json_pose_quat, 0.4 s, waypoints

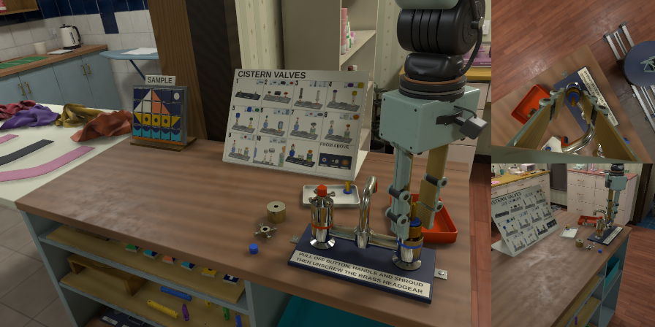R 745 -314 975, 0 0 -100, -77 63 0, 45. Camera 141 -331 1399, 77 45 -46, 46 -88 -10
{"arm": {"position": [0.745, -0.314, 0.975], "rotation": [0.002, -0.428, 0.904, 0.000], "gripper": 0.045}}

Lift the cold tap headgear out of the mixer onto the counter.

{"arm": {"position": [0.746, -0.313, 0.975], "rotation": [0.002, -0.111, 0.994, 0.000]}}
